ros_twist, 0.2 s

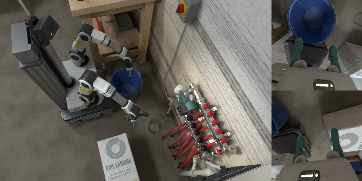R 311 -425 482, 0 0 -100, 0 -100 0, 72. L 401 -29 461, 0 0 -100, 0 -100 0, 72. Camera 174 -757 1705, 17 40 -90, 95 -31 4

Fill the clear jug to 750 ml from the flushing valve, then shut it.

right_twist: {linear: {x: 0.000, y: 0.000, z: 0.000}, angular: {x: 0.00, y: 0.00, z: 0.00}}
right_gripper: {position: 0.072}
left_twist: {linear: {x: 0.000, y: 0.000, z: 0.000}, angular: {x: 0.00, y: 0.00, z: 0.00}}
left_gripper: {position: 0.072}
